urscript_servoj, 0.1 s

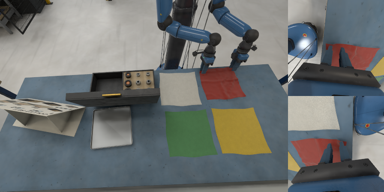R joints -55 0 95 -11 -87 -36, 340 75 29, 24 0 -97, -97 0 -24, 25. L joints 20 -22 115 5 -80 -110, 339 291 29, 24 0 -97, 97 0 24, 25. Torso joints 802. Base. Camera 896 -363 788, -46 0 -89, 8 100 -4
servoj([-0.9513, -0.0005, 1.6637, -0.1959, -1.5232, -0.6267]) # right
rq_move(187) # right
servoj([0.3493, -0.3826, 2.0076, 0.0840, -1.3934, -1.9242]) # left
rq_move(188) # left
set_torso([0.802])
set_base([0.000, 0.000, 0.0000])

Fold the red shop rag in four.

servoj([-0.9442, 0.0046, 1.6978, -0.1946, -1.5603, -0.6412]) # right
servoj([0.3424, -0.3716, 2.0421, 0.0803, -1.4423, -1.9132]) # left
set_base([0.000, 0.000, -0.0001])
